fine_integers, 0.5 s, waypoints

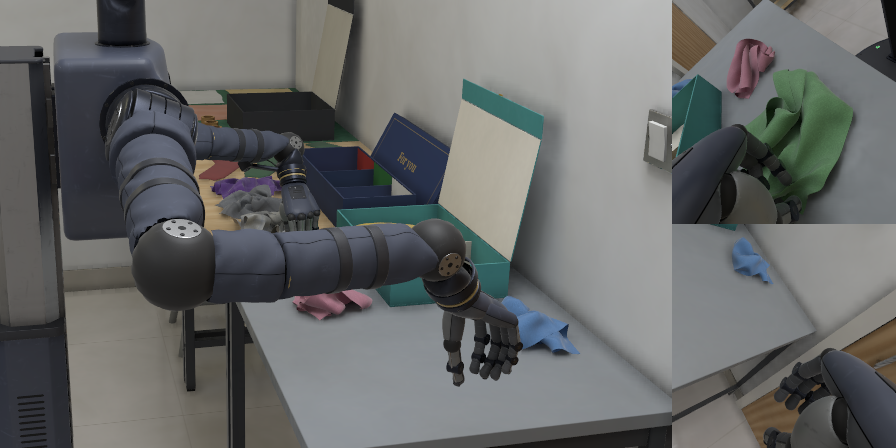R 452 -430 963, 0 0 -100, 86 51 0, 26, tips 15 26 124, 21 68 125, 4 67 125, -12 68 122, -28 69 109. L 423 506 813, 0 -1 -100, -3 100 -1, 4, tips 16 -33 123, 16 -61 124, 6 -45 69, -10 -40 61, -21 -40 55. Base. Camera -37 -1567 1556, 25 92 -31, 97 -25 2
45248,-42997,96255,-15584,-27261,27,2607,1507,2642,12434,2087,6752,12522,411,6746,12535,-1246,6774,12177,-2791,6923,10950,42300,50630,81337,-546,31374,-188,439,1593,-3339,12261,1625,-6080,12385,635,-4475,6925,-988,-4015,6138,-2136,-4024,5541,0,0,0

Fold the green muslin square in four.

45341,-42914,96260,-15582,-27258,49,2670,1499,2624,12435,2073,6822,12543,417,6684,12536,-1244,6744,12168,-2787,6864,10952,42232,50687,80918,-525,31400,-196,1870,1450,-2517,12455,1472,-6974,12588,638,-4329,7477,-987,-3999,6610,-2130,-3957,5895,1,-2,0
